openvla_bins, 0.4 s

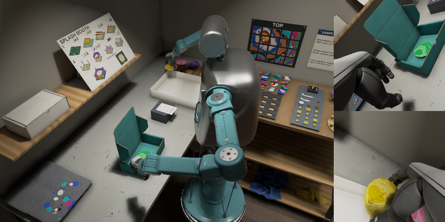R 29 -340 1983, 4 76 64, -66 -46 59, 88, tips 15 -5 124, 21 98 126, 4 98 125. L -113 277 1156, -2 72 69, 69 51 -52, 36, tips 15 -21 124, 21 -72 125, 4 -72 125. Base. Camera 1129, -5 -77 -64

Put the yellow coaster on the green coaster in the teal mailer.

95 183 59 124 73 82 194 128 128 128 128 128 128 128 128 128 128 128 128 128 128 128 96 128 128 128 128 128 128 128 128 128 128 128 128
